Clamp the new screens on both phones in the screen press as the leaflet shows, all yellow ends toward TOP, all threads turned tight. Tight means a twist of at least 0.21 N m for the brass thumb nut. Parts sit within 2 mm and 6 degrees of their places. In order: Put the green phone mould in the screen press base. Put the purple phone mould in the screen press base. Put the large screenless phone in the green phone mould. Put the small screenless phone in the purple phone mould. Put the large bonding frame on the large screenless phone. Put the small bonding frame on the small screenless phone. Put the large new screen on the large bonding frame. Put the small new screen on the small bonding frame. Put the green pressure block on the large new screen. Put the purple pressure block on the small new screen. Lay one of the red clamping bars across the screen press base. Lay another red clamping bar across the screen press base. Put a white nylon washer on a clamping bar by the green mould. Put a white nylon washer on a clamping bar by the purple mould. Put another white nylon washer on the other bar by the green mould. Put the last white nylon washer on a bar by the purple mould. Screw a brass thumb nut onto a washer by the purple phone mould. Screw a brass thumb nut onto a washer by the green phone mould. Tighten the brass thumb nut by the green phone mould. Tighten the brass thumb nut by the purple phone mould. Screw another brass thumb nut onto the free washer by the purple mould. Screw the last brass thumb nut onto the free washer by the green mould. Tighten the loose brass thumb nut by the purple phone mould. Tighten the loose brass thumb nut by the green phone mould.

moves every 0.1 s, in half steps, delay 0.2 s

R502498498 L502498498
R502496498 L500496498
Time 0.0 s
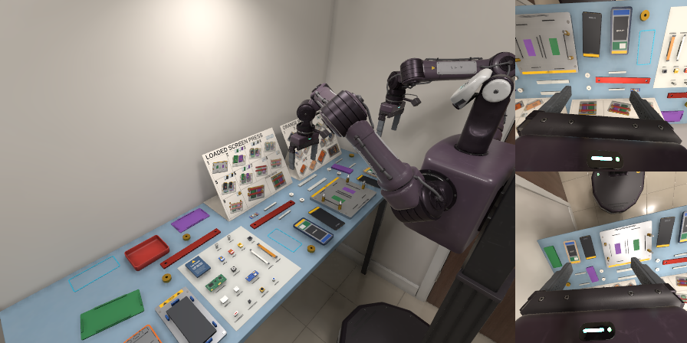C530 R635609522500600500421500439110e708541500 L543628490500600500421500438110e552550414

R500486498e494486501 L500486498e500490506
R500474498e494474503 L500474498e500476504
R500462496e496464504 L502462496e502464504
R502454496e494458500 L502454496e504460504
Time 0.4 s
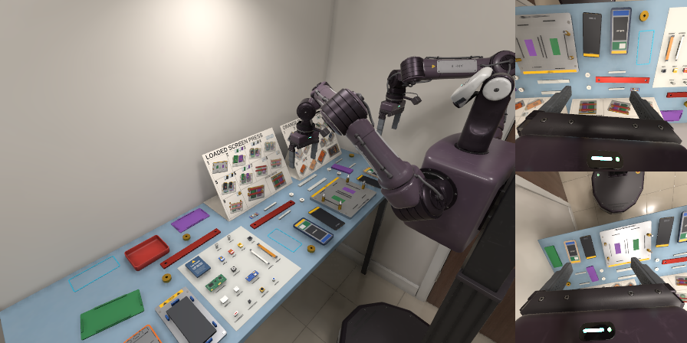C530 R635606522500600500421500439110e708538500 L542625490500600500421500438110e552547414

R502448498e492454495 L502448498e503458506
R502454498e492456499 L500454498e501460506
R500456498e494458501 L500456498e501460506
R500458498e494458501 L502458498e501460506
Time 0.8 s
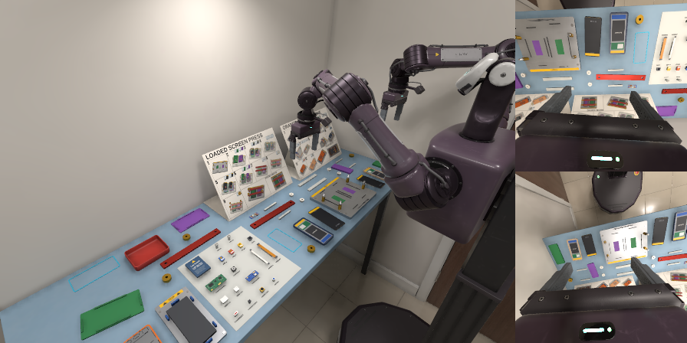C530 R635596522500600500421500439110e708529499 L543614490500600500421500438110e553538414

R500458496e494458501 L502458498e501460506
R502460496e496460502 L502460496e500462506
R502460496e496460502 L502458496e500462506
R502460498e494460503 L500460496e500462506
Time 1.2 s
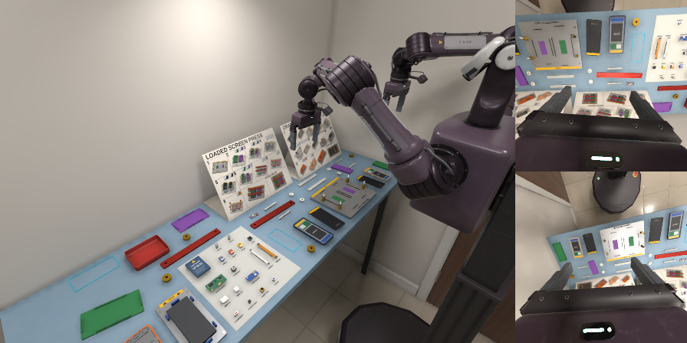C530 R635586522500600500421500439110e708519499 L543605490500600500421500438110e553529414

R500458498e494460501 L500460498e501460506
R500460498e494460503 L500462498e501462506
R502460498e496460504 L502460498e500462506
R502458496e496458502 L502458496e500462506
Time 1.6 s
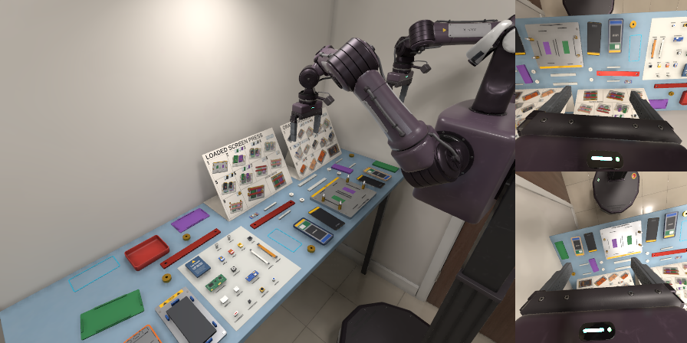C530 R635577522500600500421500439110e708510499 L542596490500600500421500438110e553520414

R502462496e496460504 L502462496e500462506
R500472498e495464510 L502470498e498466506
R500484498e495478508 L500484498e498480506
hold
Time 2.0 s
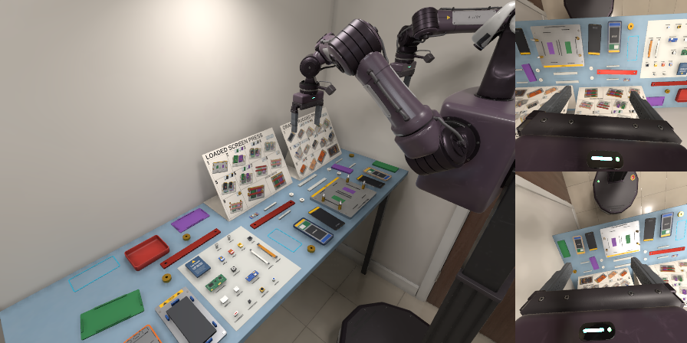C530 R635570521500600500421500439110e708502500 L543588490500600500421500438110e552511414

hold
hold
hold
L502496496
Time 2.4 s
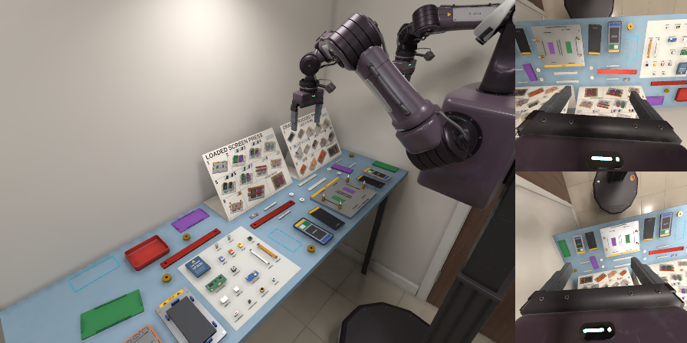C530 R635569522500600500421500439110e709501500 L542588490500600500421500438110e552510414

B501501501
B503506504
B507513509
B512520514
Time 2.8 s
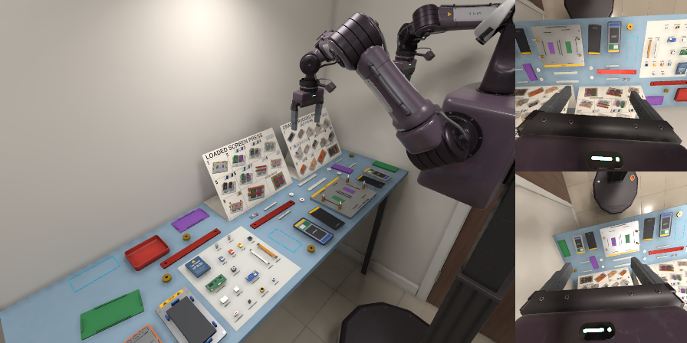C530 R634569521500600500421500438110e707501500 L542587489500600500422500438110e551510413

B516527519
B519534523
B521540527
B524546530
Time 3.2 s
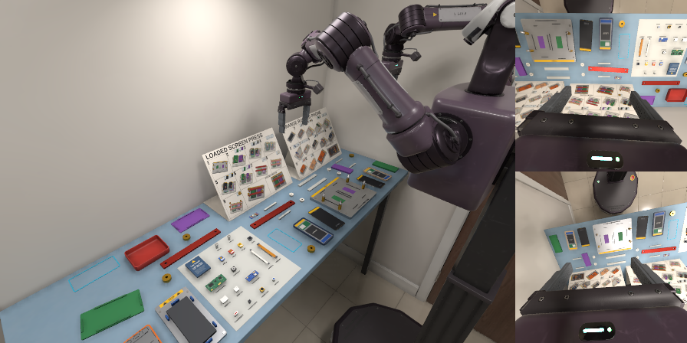C530 R614569518500600500425500434110e688501501 L524588481500600500425500434110e538510406

B527550533
B529553536
B530556539
B531559540
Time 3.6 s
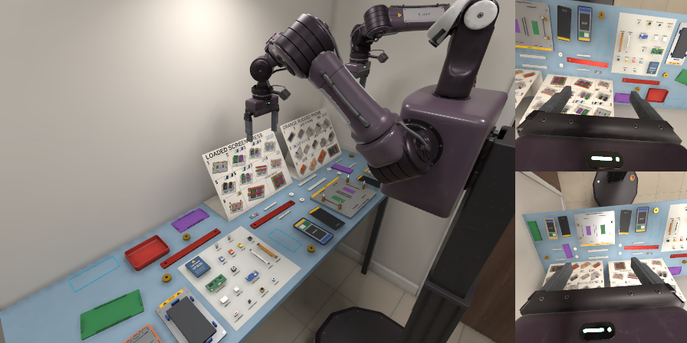C530 R580569508500600500432500427110e655501499 L494588462500600500432500426110e515510389

B532561541
B532561542
B532560541
B531559540
